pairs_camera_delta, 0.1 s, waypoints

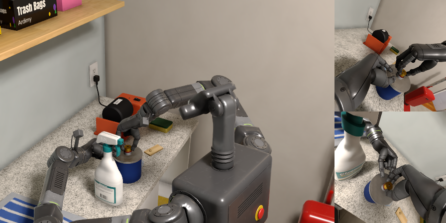R -144 128 1462, -5 87 48, -97 -16 19, 19, tips 13 28 124, 24 63 125, 6 63 125, -10 42 56, -22 41 51. L -190 147 1462, 89 26 37, 21 48 -85, 5, tips 15 -33 125, 15 -62 126, 7 -44 74, -10 -40 66, -22 -39 60. Base. Camera 1831, 5 -88 -48

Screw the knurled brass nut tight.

R: position x=+0 y=-1 z=+1 rotation rx=+1.6 ry=-32.0 rz=-17.5 grip=+6 thumb thumb_x=+1 thumb_y=-3 thumb_z=+0 index index_x=+0 index_y=+4 index_z=+0 middle middle_x=+0 middle_y=+4 middle_z=+0 ring ring_x=+0 ring_y=+0 ring_z=+0 little little_x=+1 little_y=-1 little_z=+1 | L: position x=+1 y=+2 z=+2 rotation rx=-0.4 ry=-0.6 rz=+0.3 grip=+1 thumb thumb_x=-5 thumb_y=+2 thumb_z=+0 index index_x=-1 index_y=+1 index_z=-1 middle middle_x=+0 middle_y=+0 middle_z=+0 ring ring_x=+0 ring_y=+0 ring_z=+0 little little_x=+0 little_y=+0 little_z=+0 | base forward=+0 left=+0 turn_left=+0.0
